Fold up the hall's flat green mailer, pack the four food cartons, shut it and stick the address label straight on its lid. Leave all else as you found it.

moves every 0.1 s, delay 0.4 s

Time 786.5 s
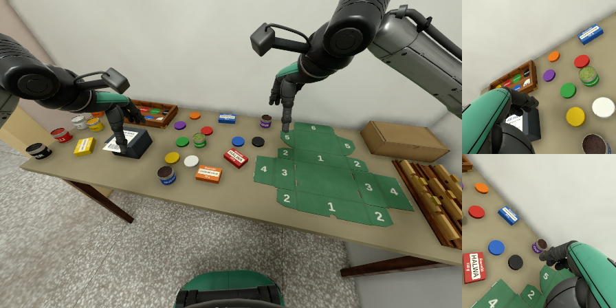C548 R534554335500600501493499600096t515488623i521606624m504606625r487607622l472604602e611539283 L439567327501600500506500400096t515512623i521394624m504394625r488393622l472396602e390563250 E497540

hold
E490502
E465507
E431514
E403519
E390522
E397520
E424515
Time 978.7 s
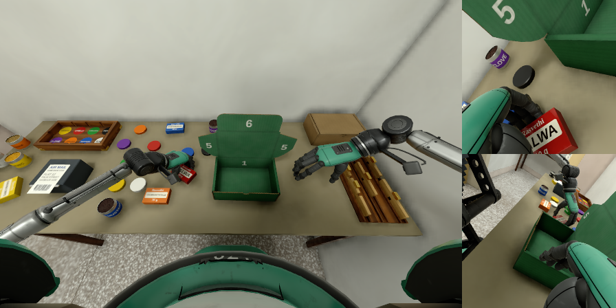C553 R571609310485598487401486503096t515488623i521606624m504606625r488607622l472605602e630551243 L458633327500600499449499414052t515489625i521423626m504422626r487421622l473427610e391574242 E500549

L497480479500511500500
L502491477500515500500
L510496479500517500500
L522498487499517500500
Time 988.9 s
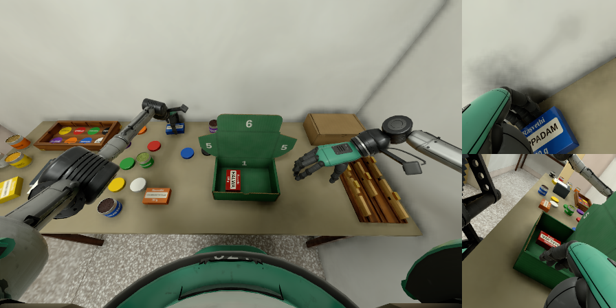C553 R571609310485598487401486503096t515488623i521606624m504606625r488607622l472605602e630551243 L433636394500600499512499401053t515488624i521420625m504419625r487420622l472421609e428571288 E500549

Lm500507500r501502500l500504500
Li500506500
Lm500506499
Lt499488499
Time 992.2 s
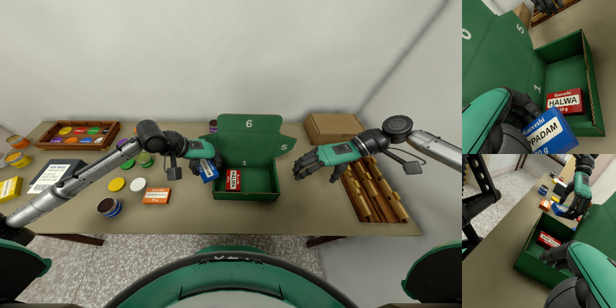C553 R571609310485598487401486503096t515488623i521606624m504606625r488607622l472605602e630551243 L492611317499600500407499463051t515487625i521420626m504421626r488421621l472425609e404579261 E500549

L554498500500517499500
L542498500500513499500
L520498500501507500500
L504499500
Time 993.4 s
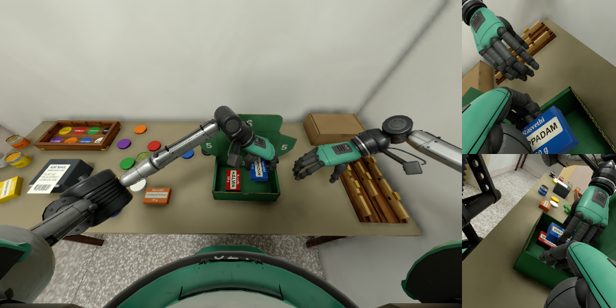C553 R571609310485598487401485503096t515488623i521606624m504606625r488607622l472605602e630551243 L527614318499600500400499500051t515487625i521420626m504421626r488421621l472425609e433582279 E500549

L500523499
L500519499
L500516500
L500514500
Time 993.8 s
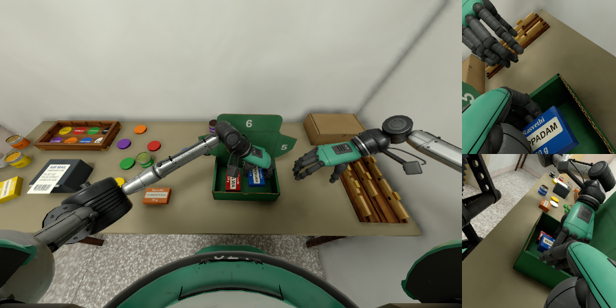C553 R571609310485598487401486503096t515488623i521606624m504606625r488607622l472605602e630551243 L527625318500600500400500500051t515487625i521420626m504421626r488421621l472425609e433585276 E500549

L500510500
hold
hold
L499501500t500491499i500503500m500505499r499501500
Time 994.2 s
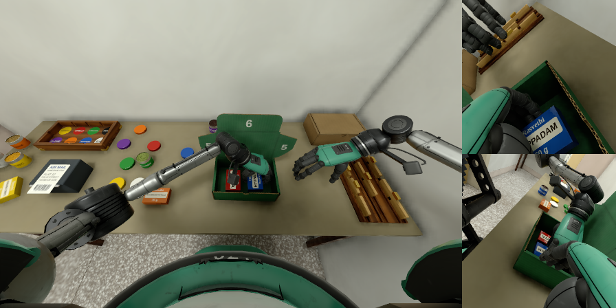C553 R571609310485598487401486503096t515488623i521606624m504606625r488607622l472605602e630551243 L527634318499600500400499499051t515487625i521420626m504421626r488421621l472425609e434587274 E500549

Lt500497500i500501500m500502500r500501500
Lt500501500i500499500m500499500r500499500l500499500
Lt500501500i500499500r501498500l500498500
Lt500502500i500498500m500498500r500497500l500497500
Lt500502500i500497500m500498500r500497500l500497500
Lt500505500i500494500m500493500r500494500l500493500
Lt500505500r500494500l500489500
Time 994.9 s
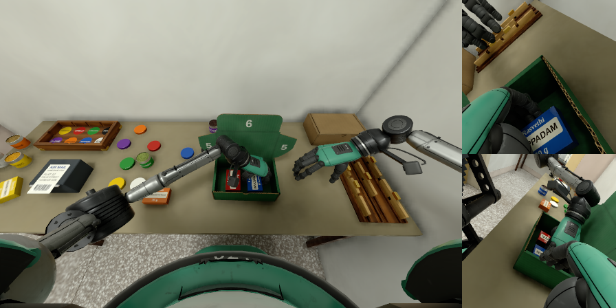C553 R571609310485598487401486503096t515488623i521606624m504606625r488607622l472605602e630551243 L527635318500600500400500499054t515489625i521419626m504420626r488420621l472424609e434587274 E500549

hold
Lt500501500
Ll501499500
hold
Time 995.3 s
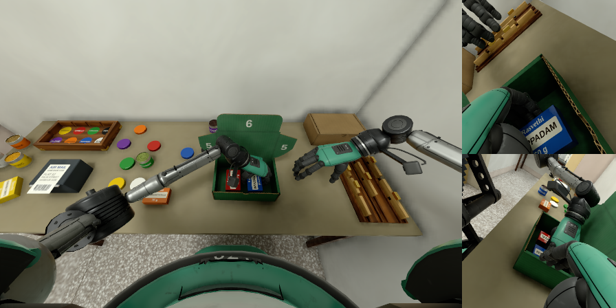C553 R571609310485598487401486503096t515488623i521606624m504606625r488607622l472605602e630551243 L527635318500600500400500499065t515493625i521413626m504413626r488413622l472413609e434587274 E500549

L500496500
L500476500
L499456500
L494451500500499500500
L487458499499498500500
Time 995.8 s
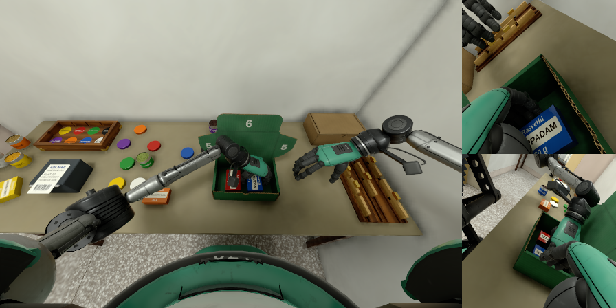C553 R571609310485598487401486503096t515488623i521606624m504606625r488607622l472605602e630551243 L527635318500600500400500499066t515494625i521413626m504412626r488412621l472410609e434587274 E500549

L474470499499497500500
L461482498500496500500e466491492
L451491498500495500500
L446496498499494500500
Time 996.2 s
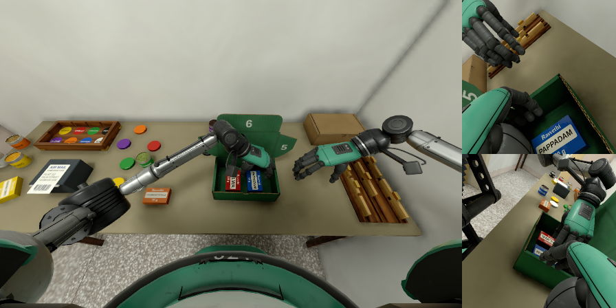C553 R571609310485598487401485503096t515488623i521606624m504606625r488607622l472605602e630551243 L523615318500600500400500498066t515494625i521413626m504412626r488412621l473410609e430583277 E500549

L445499497499493500500
L445499498499493500500
L444499498500494501500
L444498498500494501500
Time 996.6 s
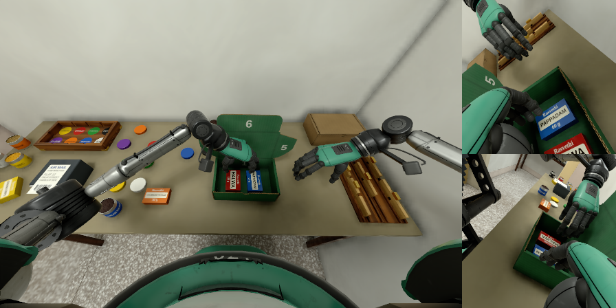C553 R571609310485598487401485503096t515488623i521606624m504606625r488607622l472605602e630551243 L505612317500600500400500491066t515494625i521413626m504412626r488412621l473410609e414580271 E500549

L444498497499494501500
L445499498499494500500
L445499498500494500500
L444499498500493500500
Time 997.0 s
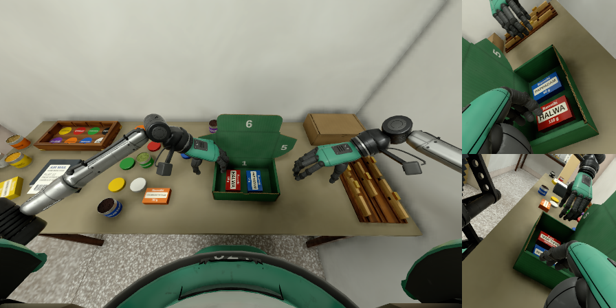C553 R571609310485598487401485503096t515488623i521606624m504606625r488607622l472605602e630551243 L481611316500600501402500481066t515494625i521413626m504412626r488412621l473410609e396573257 E500549

L444498497500493501500
L444498497499494501500
L444499497499494500500
L445499498500494500500
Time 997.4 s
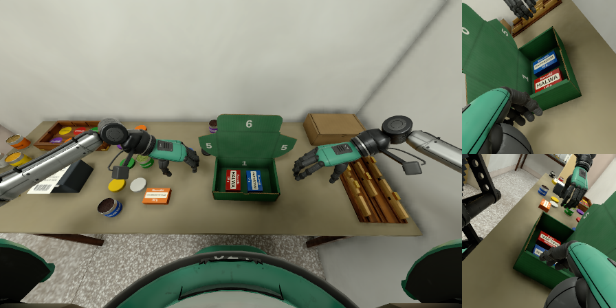C553 R571609310485598487401485503096t515488623i521606624m504606625r488607622l472605602e630551243 L457610314500600500404500472066t515494625i521413626m504412626r488412621l473410609e383558243 E500549

L445498498500494500500
L444498497499493500500
L444498497499493500500
L444498497500494500500
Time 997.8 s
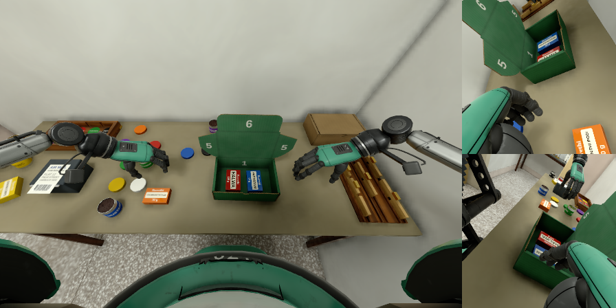C553 R571609310485598487401485503096t515488623i521606624m504606625r488607622l472605602e630551243 L430610313500600500408500462066t515494625i521413626m504412626r488412621l473410609e377534235 E500549

L445498497500494500500
L445498497500493501500
L445498497499493501500
L449499497499494500500
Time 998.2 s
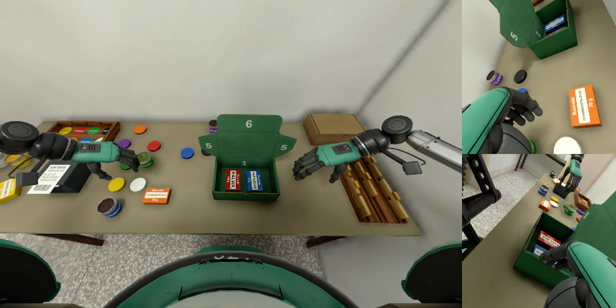C553 R571609310485598487401485503096t515488623i521606624m504606625r488607622l472605602e630551243 L409609311500600500411500454066t515494625i521413626m504412626r488412621l473410609e378519232 E500549

L468500498
L489500499
L500499500500500501500
hold
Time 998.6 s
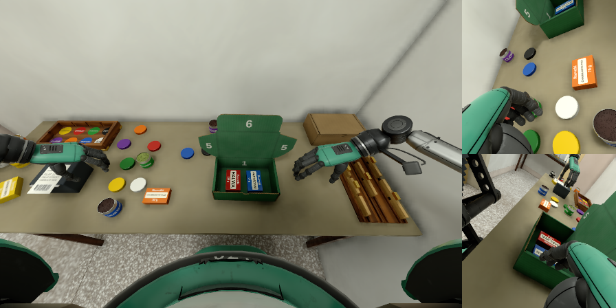C553 R571609310485598487401485503096t515488623i521606624m504606625r488607622l472605602e630551243 L386608310500600500416500445066t515494625i521413626m504412626r488412621l473410609e378518230 E500549

hold
hold
B500504500
L500500500 B500511500
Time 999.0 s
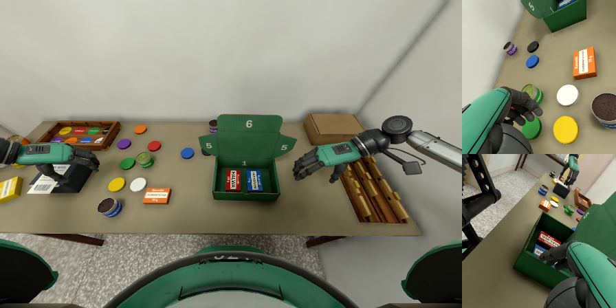C553 R571609310485598487401485503096t515488623i521606624m504606625r488607622l472605602e630551243 L383608310500600500417500445066t515494625i521413626m504412626r488412621l473410609e378518230 E500549

B499519500
B499526500
B499533500
R498499500 B499539500
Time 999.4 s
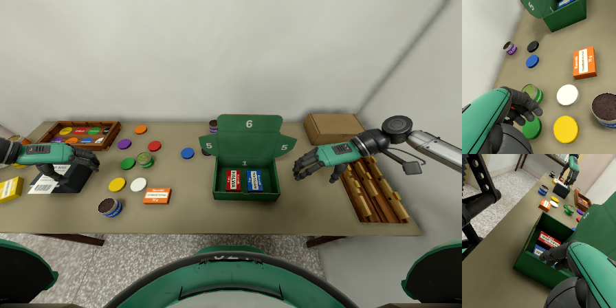C553 R571609310485598487401485503096t515488623i521606624m504606625r488607622l472605602e630551243 L383608310499600500417499445066t515494625i521413626m504412626r488412621l473410609e378518230 E500549

B498544499
B498549499
B498552500
B498555500
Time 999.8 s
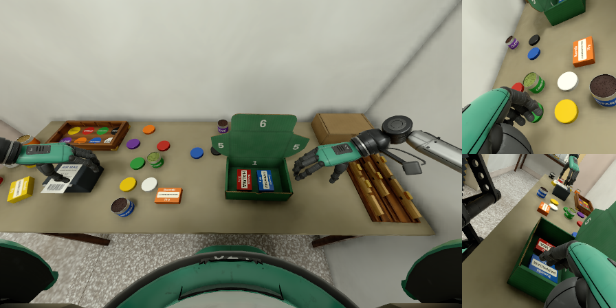C553 R571609310485598487401485503096t515488623i521606624m504606625r488607622l472605602e630551243 L383608310499600500417499445066t515494625i521413626m504412626r488412621l473410609e378518230 E500549

B498556499
B498556499
L500500500 B497555500
B497554500
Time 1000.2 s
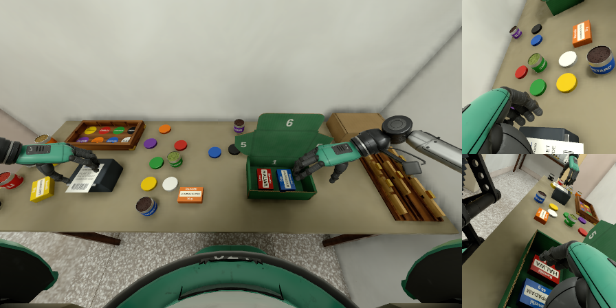C553 R571609311485598487401485503096t515488623i521606624m504606625r488607622l472605602e633551243 L383608310500600500417500445066t515494625i521413626m504412626r488412621l473410609e381518230 E500549

B498551500
B499547500
B499542500
B498536499
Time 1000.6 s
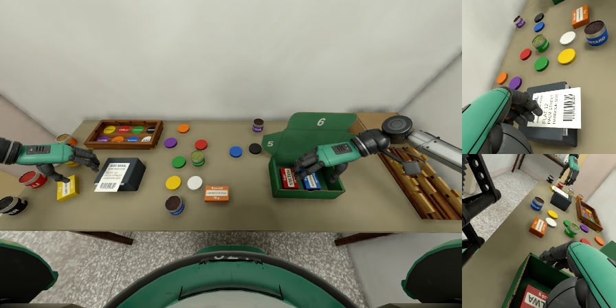C553 R571609310485598487401486503096t515488623i521606624m504606625r488607622l472605602e630551243 L383608310500600500417500445066t515494625i521413626m504412626r488412621l473410609e378518229 E500549

B498529499
B499522500
B500515500
B500507500
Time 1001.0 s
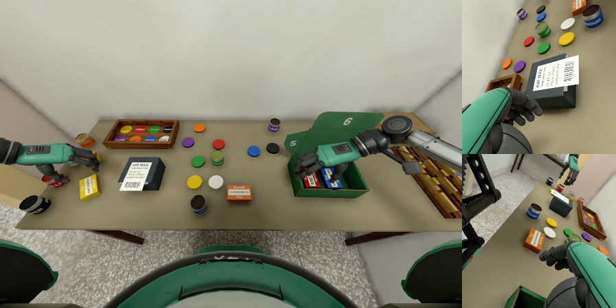C553 R571609310486598487401486503096t515488623i521606624m504606625r488607622l472605602e631551243 L383609310500600500417500445066t515494625i521413626m504412626r488412621l473410609e379518229 E500549

hold
hold
hold
hold
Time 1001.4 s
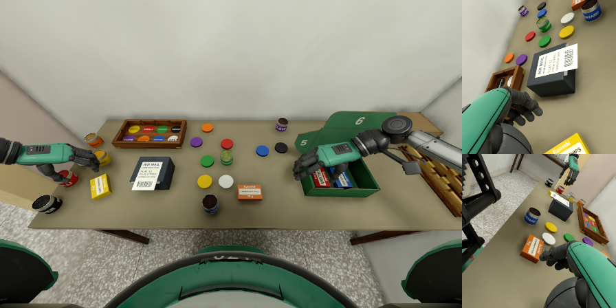C553 R571609311486598487401486503096t515488623i521606624m504606625r488607622l472605602e631551243 L383609310500600500417500445066t515494625i521413626m504412626r488412621l473410609e379518230 E500549

hold
hold
hold
hold
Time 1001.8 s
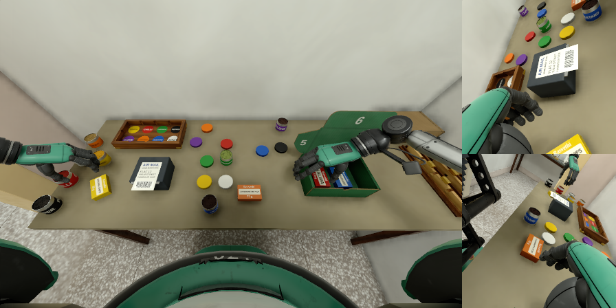C553 R571609311485598487401485503096t515488623i521606624m504606625r488607622l472605602e630551243 L383608310500600500417500445066t515494625i521413626m504412626r488412621l473410609e378518230 E500549

L492517498t500505500i500495500m500495500r500495500l500495498
L485532496500501500500t500506500i500494500m500494500r500494500
L489526497
L495509499
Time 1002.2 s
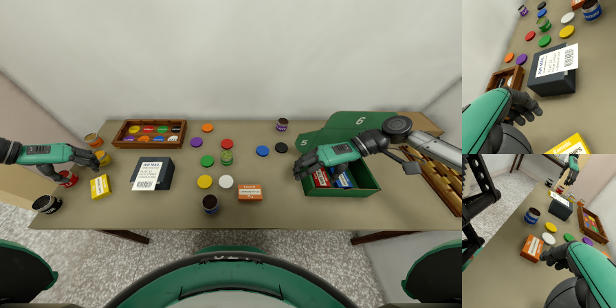C553 R571609310485598487401486503096t515488623i521606624m504606625r488607622l472605602e630551243 L383608310500600500417500445066t515494625i521413626m504412626r488412621l473410609e378518230 E500549

hold
hold
hold
hold
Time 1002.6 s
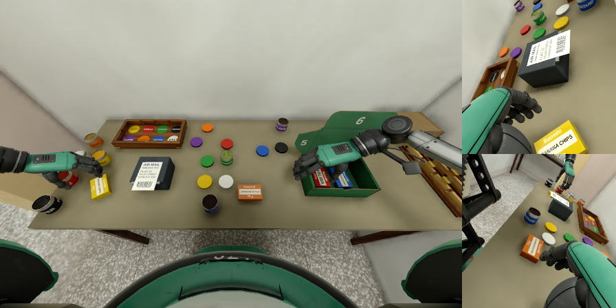C553 R571609310485598487401486503096t515488623i521606624m504606625r488607622l472605602e631551243 L379618309500600500416500445078t515500625i521407626m504407626r488406621l473408608e377525231 E500549

L500511502t500499500r500501500
L501522504500499500500t500491500i499503500m500502499
L502526504t500498500i499500500m500500499
L501523503t500490500i500505500m500503499
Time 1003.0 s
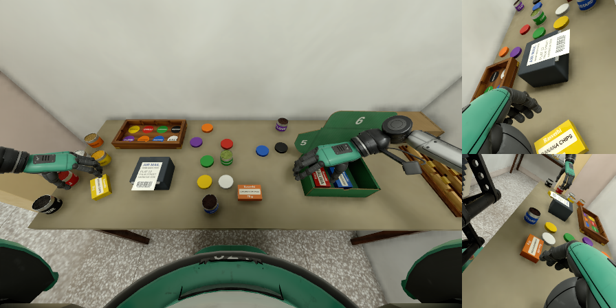C553 R571609311485598487401486503096t515488623i521606624m504606625r488607622l472605602e630551243 L379617309500600500416500445078t515500625i521407626m504407626r488406621l473407608e377525231 E500549

L500521502t500504499i500499499m500500501
L500519501t500504500i500499500m500500501
L500518500
L500517500t500503500i500499500
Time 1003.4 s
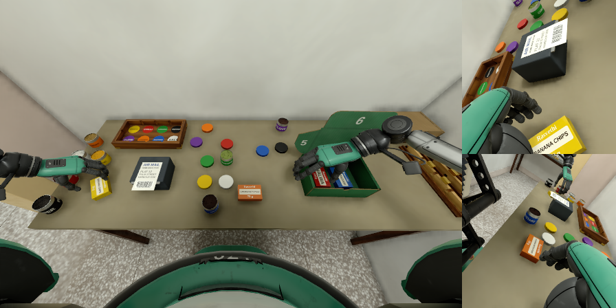C553 R571609310485598487401486503096t515488623i521606624m504606625r488607622l472605602e630551243 L379628310500600500417500445068t515492625i521410626m504408625r488407621l473407608e377533233 E500549

L501511500
L500503500
hold
hold
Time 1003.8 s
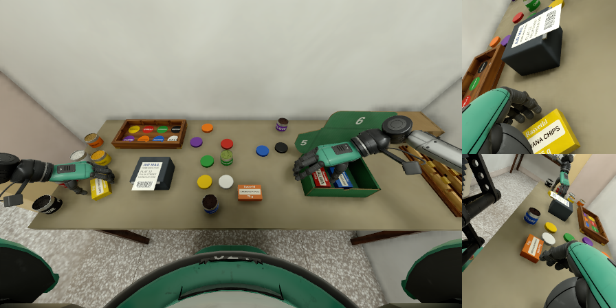C553 R571609311485598487401486503096t515488623i521606624m504606625r488607622l472605602e630551243 L379635310500600500417500445076t515498625i521408626m504408626r488407621l473407608e377540235 E500549

hold
Lt500497500i500503500m500502500r500503500l500503501
Lt500492500i500509500m500508500r500509500l500509501
Lt500488500i500512500m500511499r500512500l500513501
Lt500489500i500512500m500512499r500512500l499510500
Lt500489500i500506500m500511500r500506500l499503500
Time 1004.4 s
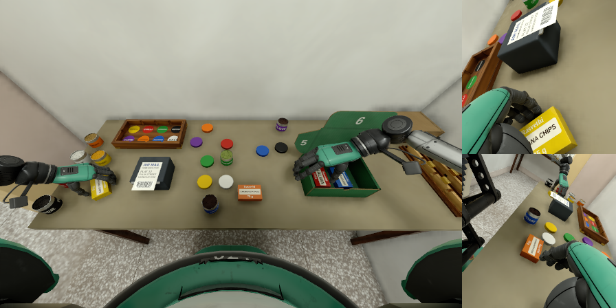C553 R571609310485598487401486503096t515488623i521606624m504606625r488607622l472605602e630551243 L379636310500600500417500444075t515498624i521408625m504408626r488408621l473408608e377540235 E500549

Lt500502500i501500500m500505500r500505500l500503500
Lt500498500i500501500m500499500r499500500
Lt500493499i500503499m500499499r500501500
Lt500487499i500506500m500500499
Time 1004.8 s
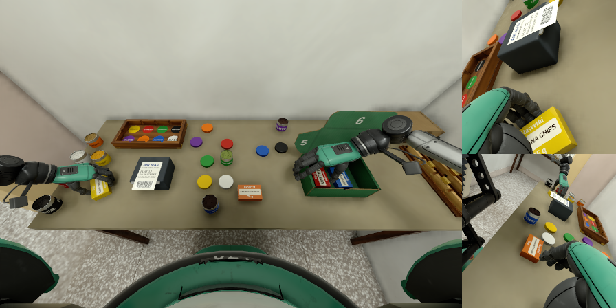C553 R571609311485598487401486503096t515488623i521606624m504606625r488607622l472605602e630551243 L379636310500600500417500445054t515488625i521420625m504420625r488420622l472421609e377540235 E500549

Lm500502500
Lt500488499i500508500m500505500l500502500
hold
hold
hold
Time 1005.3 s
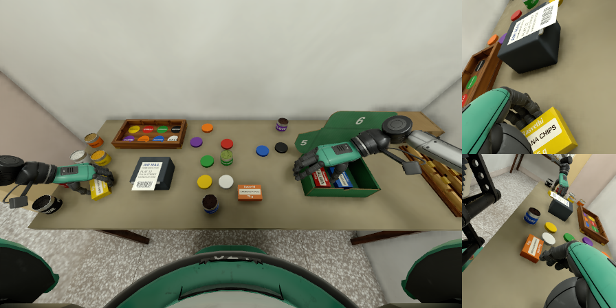C553 R571609311485598487401486503096t515488623i521606624m504606625r488607622l472605602e630551243 L379636310500600500417500444051t515487624i521421626m504421625r488421622l473425609e377540235 E500549

L500478500
L500456500
L502447500
L507452501500501499500
L517462503500503499500
L527474504500506500500
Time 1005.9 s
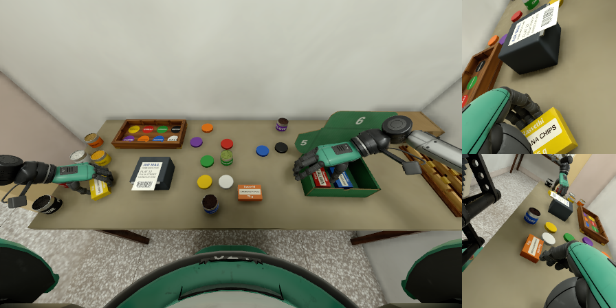C553 R571609310485598487401486503096t515488623i521606624m504606625r488607622l472605602e631551243 L380630310500600500417500445051t515487624i521421626m504421626r488421622l473425609e377533233 E500549

L538485506500509500500
L546492508500510500500
L551497508500511499500
L553498508500511499500
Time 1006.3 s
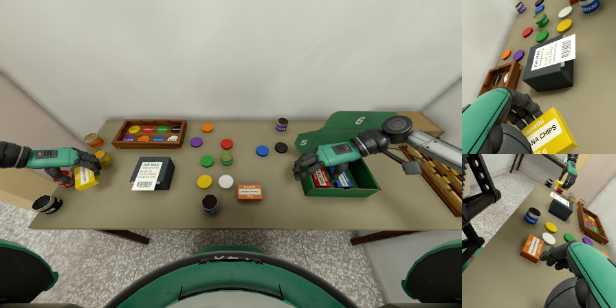C553 R571609311485598487401486503096t515488623i521606624m504606625r488607622l472605602e630551243 L385612311500600500415500447051t515487624i521421626m504421626r488421622l473425609e377522231 E500549

L553498508500511500500
L553498508500511500500
L552498508500511499500
L552498508500511499500
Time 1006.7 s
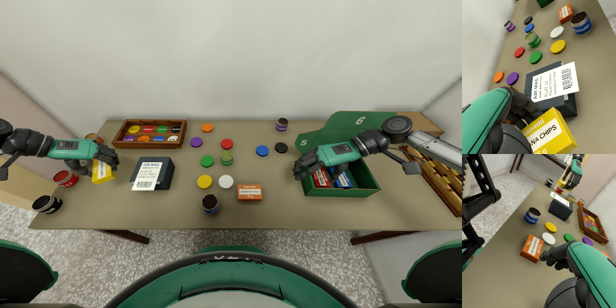C553 R571609310485598487401486503096t515488623i521606624m504606625r488607622l472605602e630551243 L404609315500600500408500461051t515487624i521421626m504421626r488421622l473425609e377528233 E500549

L553498508500511500500
L553498507500511500500
L553498508501512499500
L550498507501511499500
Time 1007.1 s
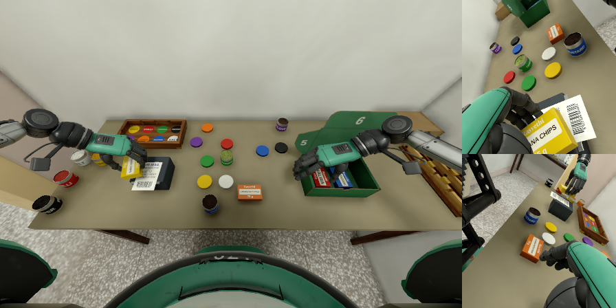C553 R571609311485598487401486503096t515488623i521606624m504606625r488607622l472605602e630551243 L430608319500600500402500479051t515487624i521421626m504421626r488421622l473425609e379545240 E500549

L531499504500506500500
L511499501500502500500
hold
hold
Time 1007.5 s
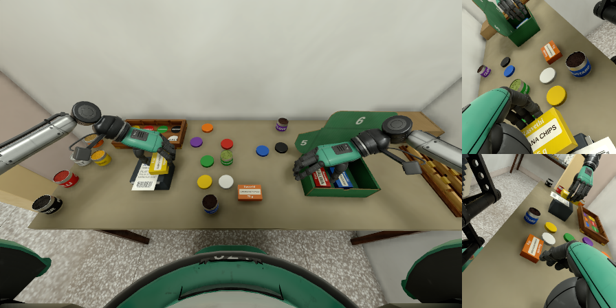C553 R571609310485598487401486503096t515488623i521606624m504606625r488607622l472605602e630551243 L449607322500600500400500494051t515487624i521421626m504421626r488421622l473425609e387561252 E500549

hold
hold
B500497500
B499490500
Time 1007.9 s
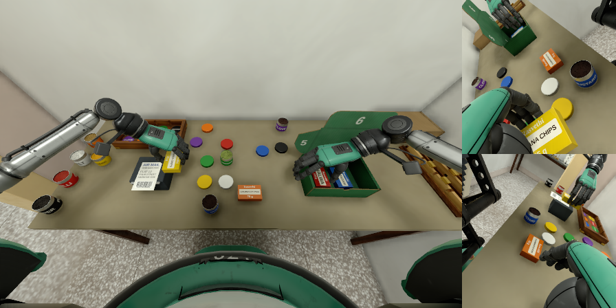C553 R571609311485598487401486503096t515488623i521606624m504606625r488607622l472605602e630551243 L455607323500600500400500497051t515487624i521421626m504421626r488421622l473425609e388563254 E500549

B498483500
L503499500500500501500 B498476500
B498470499
L502499500 B497463499
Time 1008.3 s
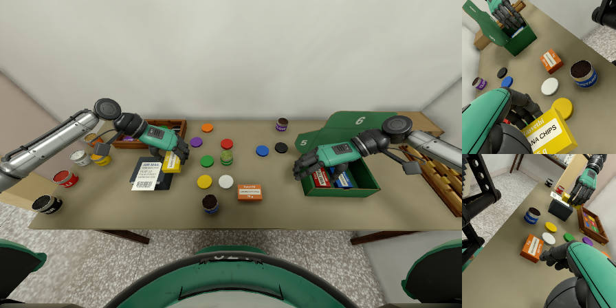C553 R571609310486598487401486503096t515488623i521606624m504606625r488607622l472605602e632551243 L455607323501600500400501497051t515487624i521421626m504421626r488421622l473425609e390563254 E500549

Lt499488499 B496458500
B496454500
B495451499
B495447499
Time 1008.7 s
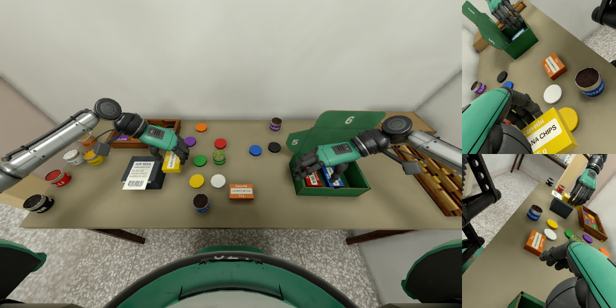C553 R571609311485598487401486503096t515488623i521606624m504606625r488607622l472605602e633551243 L455607323500600500400500497051t515487624i521421626m504421626r488421622l473425609e391563254 E500549

B495445500
B495443500
B495443499
B495443499
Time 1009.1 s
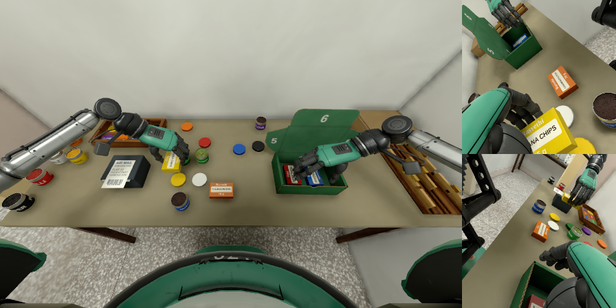C553 R571609310485598487401486503096t515488623i521606624m504606625r488607622l472605602e634551243 L455607323500600500400500497051t514487625i521421626m504421626r488421622l473425609e392563254 E500549

B495444499
B495446499
B495449499
B496453500
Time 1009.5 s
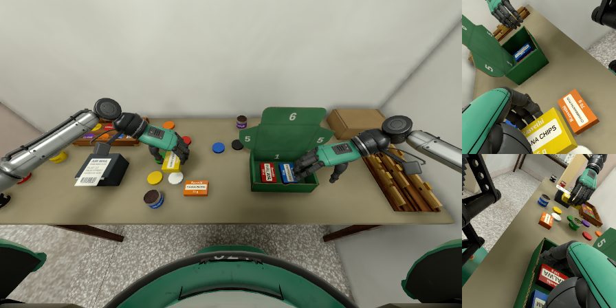C553 R571609310485598487401485503096t515488623i521606624m504606625r488607622l472605602e633551243 L455607323500600500400500497051t514487625i521421626m504421626r488421622l473425609e391563254 E500549

B496458500
B497463500
B497469499
B498475500
